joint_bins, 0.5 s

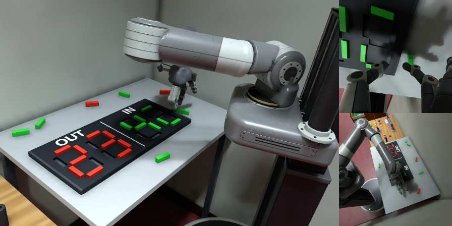R joints -33 82 -82 132 63 89 -27, 383 -227 875, -1 -6 -100, -14 -99 6, 37, tips 0 -32 176, 30 125 157, 0 29 178, -30 125 156. Torso joints 796. Camera 154 883 1439, 20 -86 -48, -95 -28 11

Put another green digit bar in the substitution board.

163 124 140 117 138 115 75 61 128 128 128 128 128 128 128 128 128 128 128 128 128
